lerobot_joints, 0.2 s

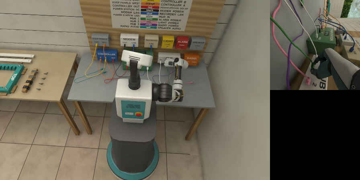R joints 29 24 83 68 -70 -113, 625 -282 919, 77 4 -63, -5 100 1, 5, tips 15 33 124, 15 60 126, 7 45 63, -10 43 56, -22 42 51. Torso joints 373. Base. Camera -655 -34 2168, 60 2 -80, 6 -100 1
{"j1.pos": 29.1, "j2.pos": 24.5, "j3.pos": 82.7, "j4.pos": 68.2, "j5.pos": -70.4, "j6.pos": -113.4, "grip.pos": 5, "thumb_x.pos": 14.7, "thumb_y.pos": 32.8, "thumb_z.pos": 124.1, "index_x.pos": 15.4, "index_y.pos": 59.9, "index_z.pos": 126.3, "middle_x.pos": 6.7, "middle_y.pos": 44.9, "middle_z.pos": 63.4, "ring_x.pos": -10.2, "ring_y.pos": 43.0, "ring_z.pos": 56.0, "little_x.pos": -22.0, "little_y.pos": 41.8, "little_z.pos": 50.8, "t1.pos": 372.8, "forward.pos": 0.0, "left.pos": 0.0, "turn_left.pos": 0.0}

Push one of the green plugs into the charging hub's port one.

{"j1.pos": 31.1, "j2.pos": 24.2, "j3.pos": 79.9, "j4.pos": 68.8, "j5.pos": -71.8, "j6.pos": -114.9, "grip.pos": 0, "thumb_x.pos": 16.2, "thumb_y.pos": 42.8, "thumb_z.pos": 121.2, "index_x.pos": 17.0, "index_y.pos": 49.7, "index_z.pos": 123.3, "middle_x.pos": 6.7, "middle_y.pos": 45.0, "middle_z.pos": 63.6, "ring_x.pos": -10.3, "ring_y.pos": 43.2, "ring_z.pos": 55.6, "little_x.pos": -21.6, "little_y.pos": 41.8, "little_z.pos": 50.9, "t1.pos": 372.8, "forward.pos": 0.0, "left.pos": -0.1, "turn_left.pos": 0.0}
